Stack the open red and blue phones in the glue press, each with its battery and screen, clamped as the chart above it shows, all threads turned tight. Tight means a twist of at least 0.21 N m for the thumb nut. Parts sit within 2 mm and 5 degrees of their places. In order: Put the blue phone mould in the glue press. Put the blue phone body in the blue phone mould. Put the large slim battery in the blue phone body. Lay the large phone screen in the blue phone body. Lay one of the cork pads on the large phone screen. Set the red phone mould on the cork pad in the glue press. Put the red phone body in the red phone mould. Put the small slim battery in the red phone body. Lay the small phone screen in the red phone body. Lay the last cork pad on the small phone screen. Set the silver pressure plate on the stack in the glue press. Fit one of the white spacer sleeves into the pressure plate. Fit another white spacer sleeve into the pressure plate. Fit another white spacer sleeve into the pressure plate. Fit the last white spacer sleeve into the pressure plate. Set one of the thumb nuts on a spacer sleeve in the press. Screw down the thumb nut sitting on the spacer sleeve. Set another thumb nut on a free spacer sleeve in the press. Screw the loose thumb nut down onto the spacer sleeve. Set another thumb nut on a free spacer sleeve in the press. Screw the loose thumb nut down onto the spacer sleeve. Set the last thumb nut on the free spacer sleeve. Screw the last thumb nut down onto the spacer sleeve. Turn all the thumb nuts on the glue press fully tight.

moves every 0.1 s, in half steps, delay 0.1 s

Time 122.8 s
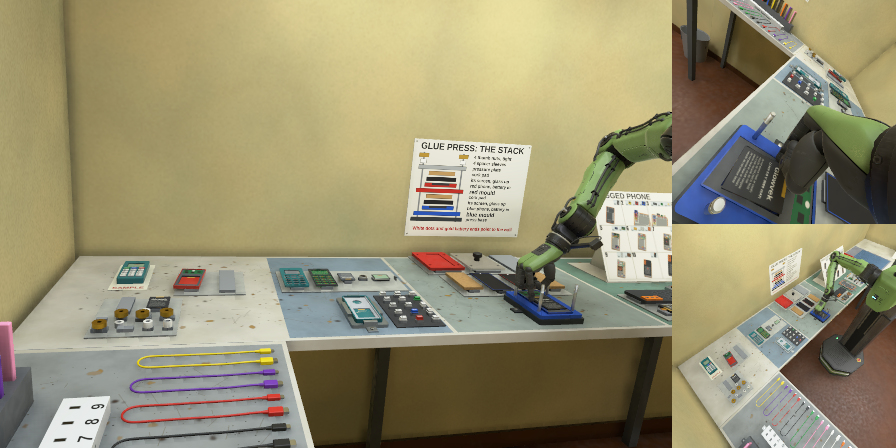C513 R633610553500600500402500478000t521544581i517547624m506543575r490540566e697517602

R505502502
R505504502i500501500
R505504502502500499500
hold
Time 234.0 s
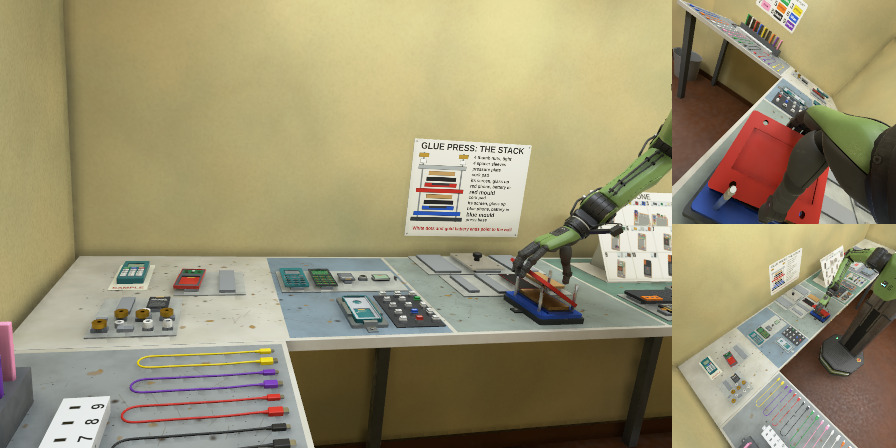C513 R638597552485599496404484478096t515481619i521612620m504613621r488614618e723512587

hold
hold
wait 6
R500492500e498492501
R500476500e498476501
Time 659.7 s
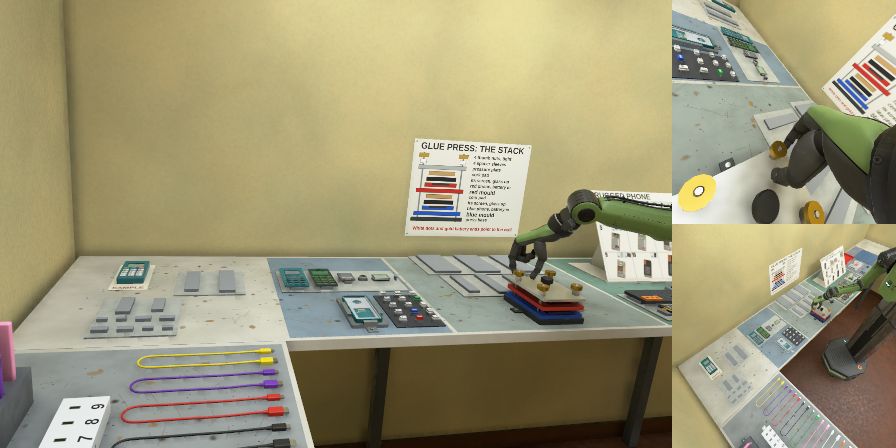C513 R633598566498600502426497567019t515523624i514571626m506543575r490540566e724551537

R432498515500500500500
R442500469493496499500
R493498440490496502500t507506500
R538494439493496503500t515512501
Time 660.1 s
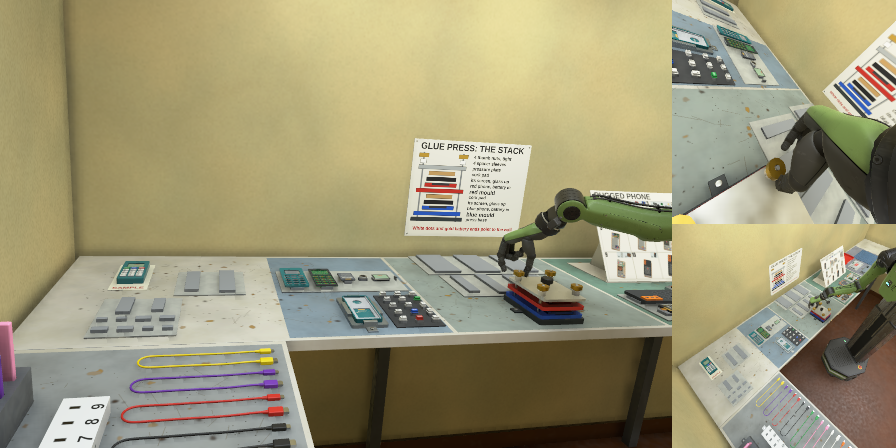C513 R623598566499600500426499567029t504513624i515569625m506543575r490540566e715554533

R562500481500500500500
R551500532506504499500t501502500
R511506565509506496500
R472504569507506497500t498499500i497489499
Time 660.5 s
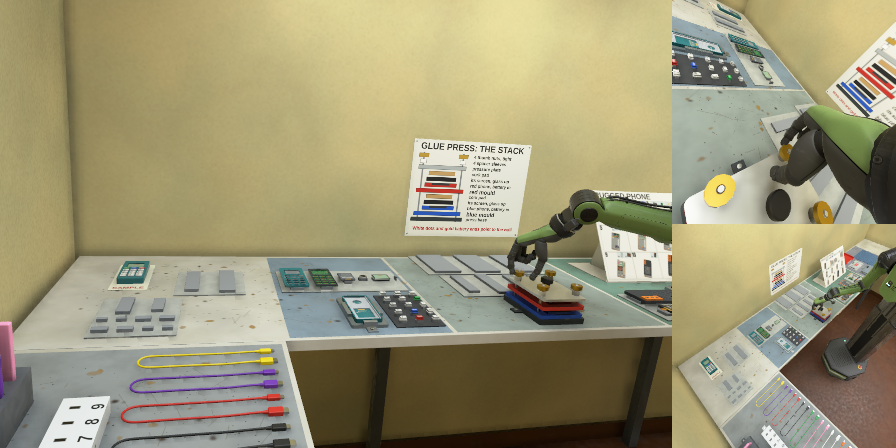C513 R630597565498600502425497566021t517525624i517577626m506543575r490540566e723551537

R444496523500502500500t499499500i499495500
R446498467494498501500i499499500
R489496437492496501500
R534494434493496503500t516505501i500501500
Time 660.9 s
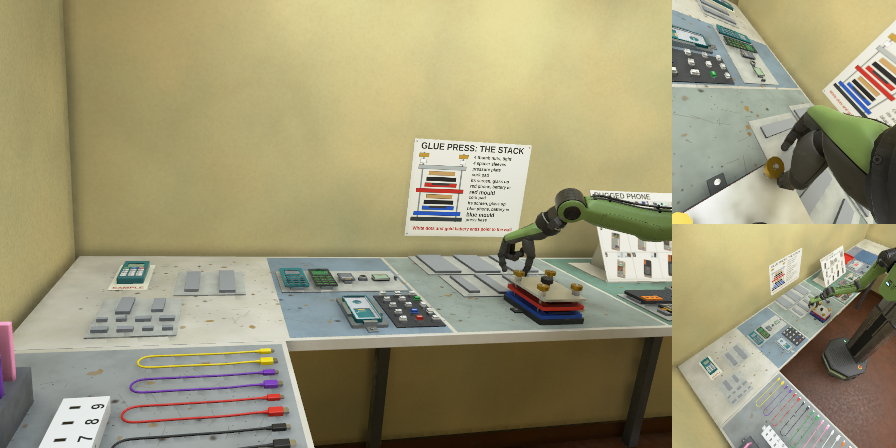C513 R623598567499600500426499567025t500516623i515569625m506543575r490540566e715554533

R560498482500500500500t511507500
R554500533507504501500t502502500
R514504566508508499500i499496499
R470506566505508498500t499499500i498488498
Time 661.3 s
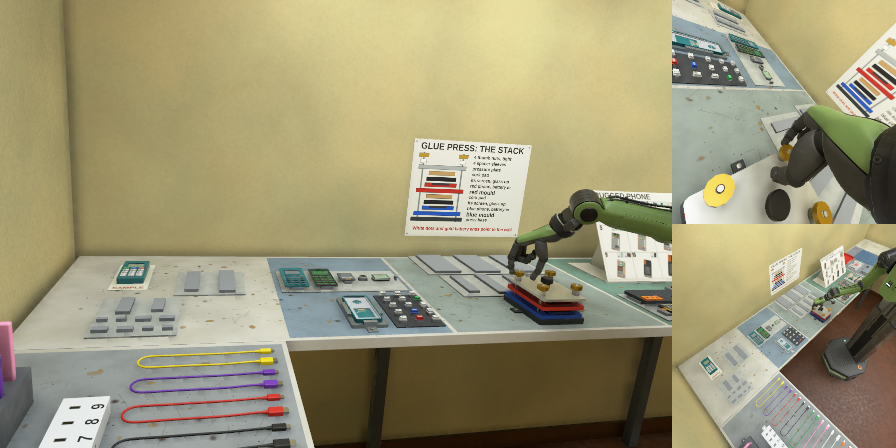C513 R631597565497600502425496566022t516525624i516578626m506544575r490540566e724551537

R439498521500502500500
R445498465493496499500i499499500
R489496437492494501500
R529492437493496503500t516506502
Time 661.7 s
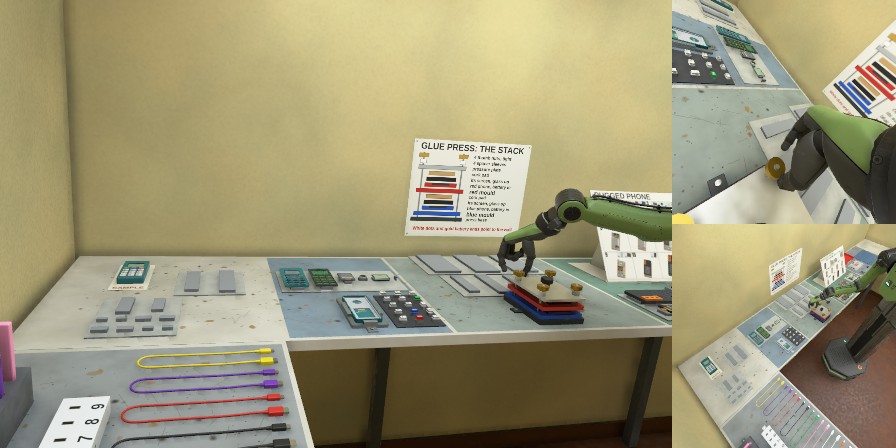C513 R623599566499600500426499567026t501515623i515569625m506543575r490540566e715554533

R535498485500500500500t510507500
R512500532504504500500t502502500
R500502539
R499502518502502499500
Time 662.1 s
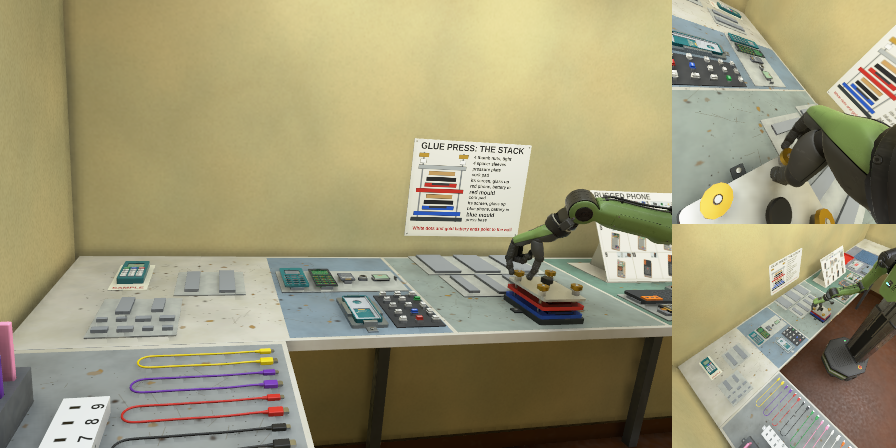C513 R627598565497600501426497567018t517525624i515570625m506543575r490540566e719553535

Rt499499500
hold
hold
hold
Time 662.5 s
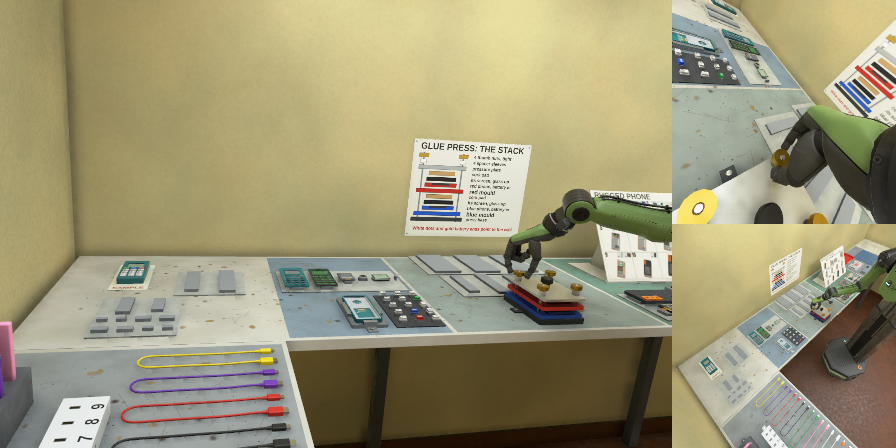C513 R627598566498600501426497567018t516524624i515570625m506543575r490540566e719553535

hold
hold
R499478498500504500500t500498500i500503500
R501460497500506500500
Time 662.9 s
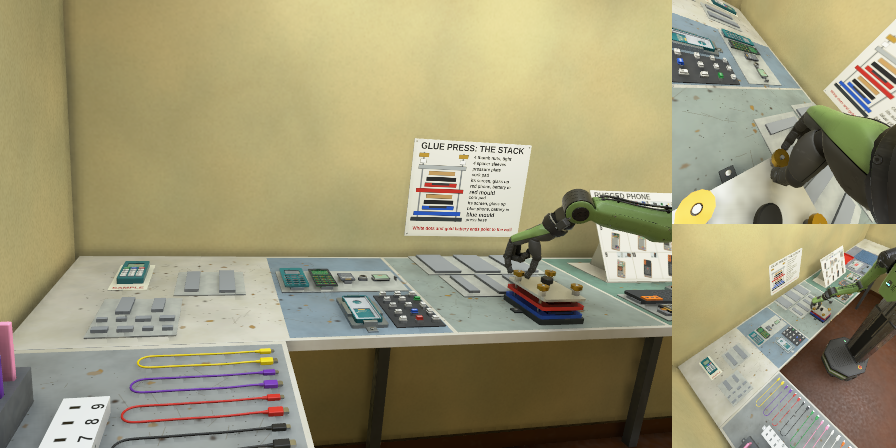C513 R627597566498600501426498567018t515524624i515570625m506543575r490540566e719552535

R503458488500502500500i500502500
R506468473500494500500
R511482451500486500500
R515494434499478498500
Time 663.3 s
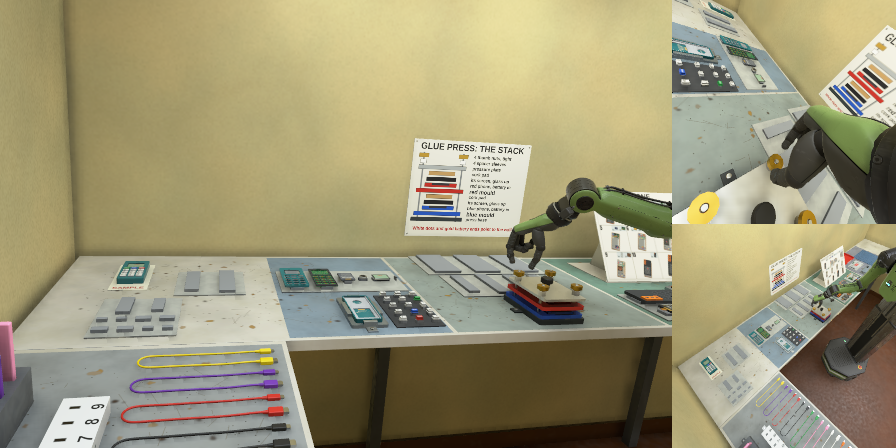C513 R628589562497600501425497566022t515522624i515572625m506544575r490540566e721553534

R516498427500476500500
R517500429500476500500
R514502439500478500500
R510502449500482500500
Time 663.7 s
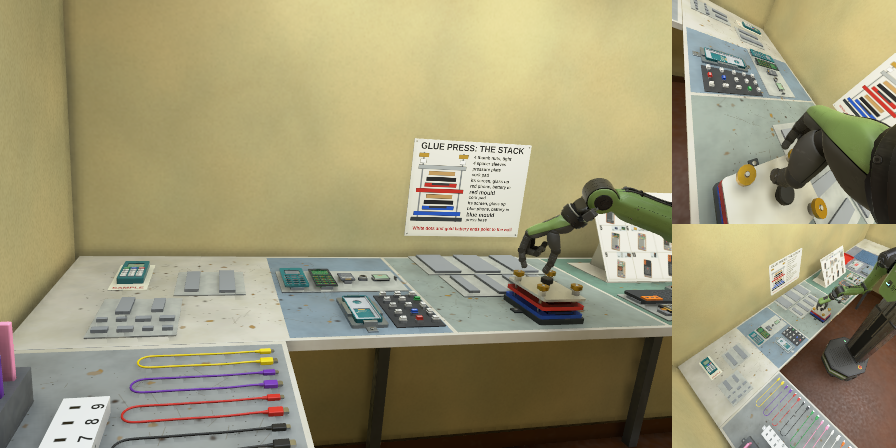C513 R631589548498600501415497553022t515522624i515572625m506544575r490540566e726554522

R507508462500488500500
R504520474499492498500
R501528487
R499532494500498500500
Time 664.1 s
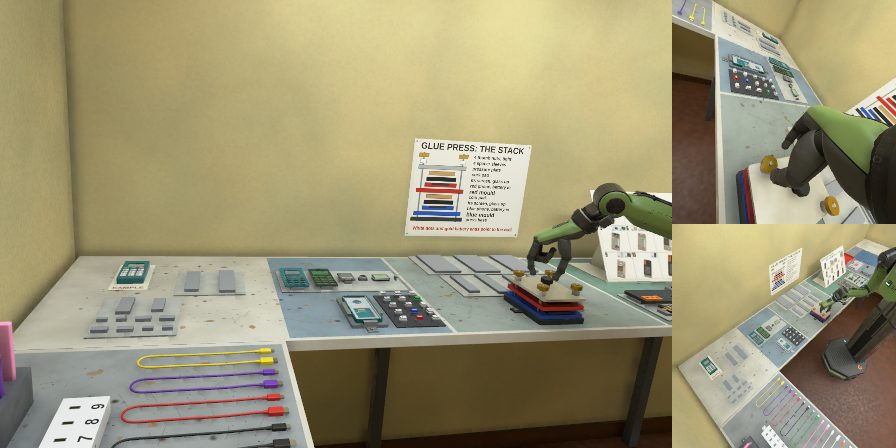C513 R633591541498600501411498545022t515522624i515572625m506544575r490540566e727555516

R501530497500498500500
R502526499
R500516500
hold
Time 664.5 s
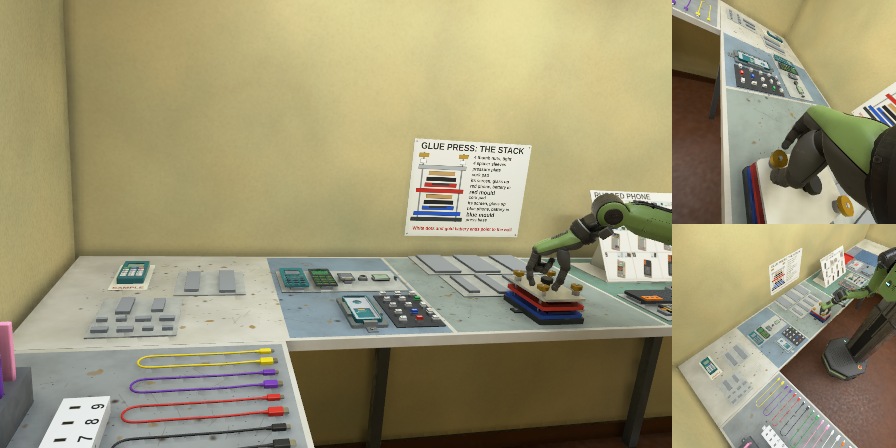C513 R633597541498600501410498544022t515522624i515572625m506544575r490540566e728554515

hold
Rt500501500
Rt500506499i500495499m500500499
Rt500502500i500498500
Rt500506499i501494499
Rt500499500i500501500
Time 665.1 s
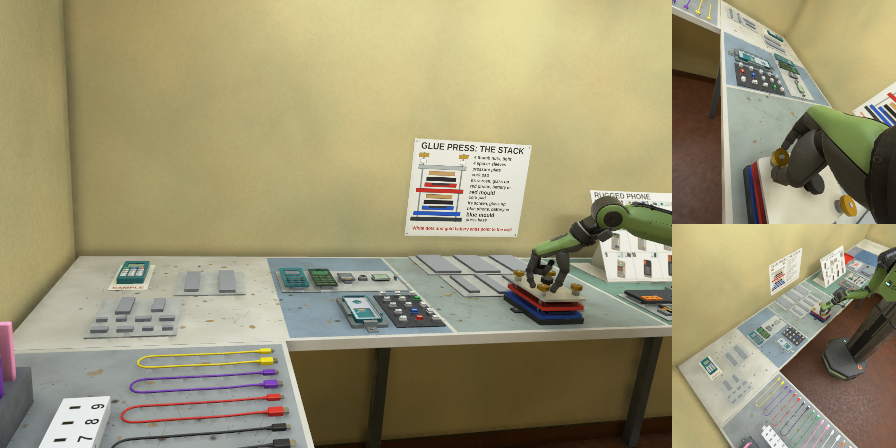C513 R633598541498600501410498544017t515525624i516569625m506543574r490540566e728555515

Ri500501500m500500501
Rt499497501i499502501
hold
Rt500499500
R504500500
R527500506503500501500
R541500514503502501500
R501500526504502500500
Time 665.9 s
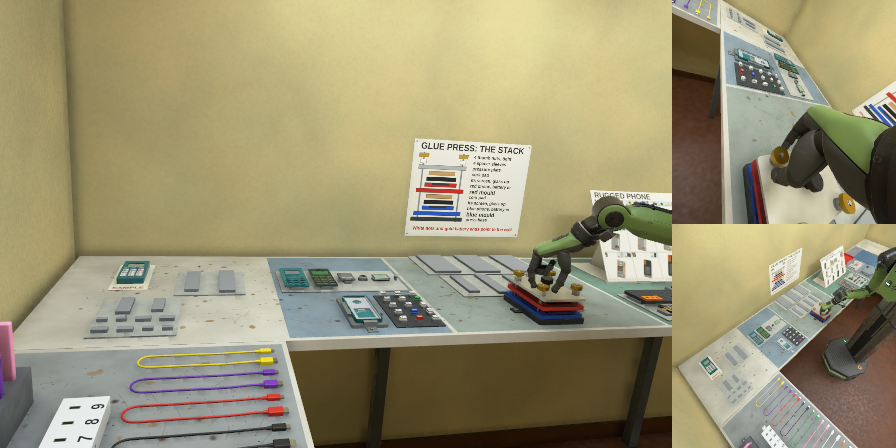C513 R636598542498600502410497544020t515523624i515573626m506543575r490540566e733552518

R448498530
R430498496497498499500
R455500454491496500500
R512498438490496502500t507504500
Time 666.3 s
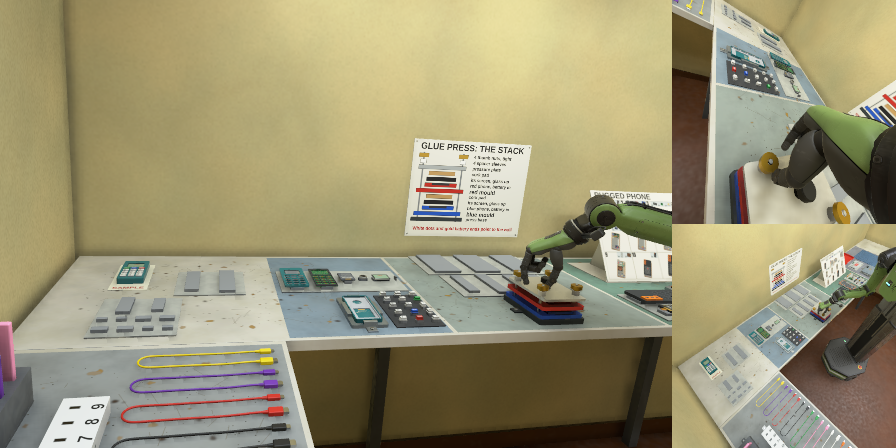C513 R629598543499600502410498544025t504517624i515570626m506543575r490540566e723556515

R557498451t515512501
R565500499503502501500
R541500547508504499500t501502500
R493504567507506497500i499492498
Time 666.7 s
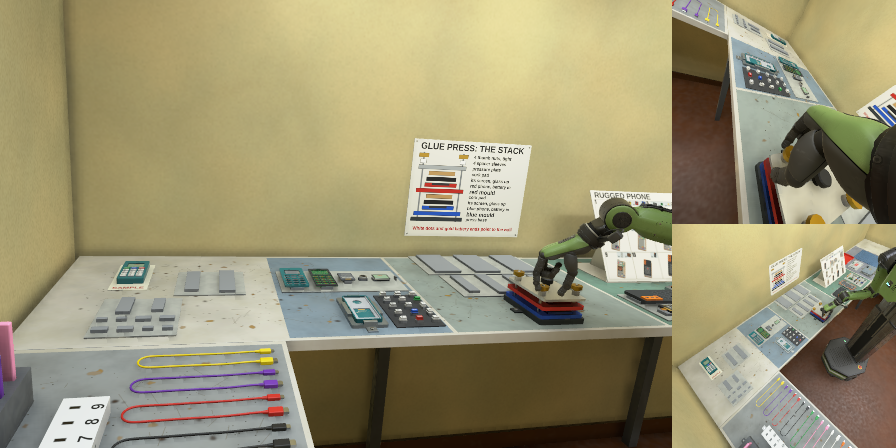C513 R636597537496600501410497543022t516525624i518580627m506543575r490540566e733553515

R453502556i499486498
R439498505498500501500t499499500i499494499
R457496453494496501500i499500500
R509496437492496501500t506503500
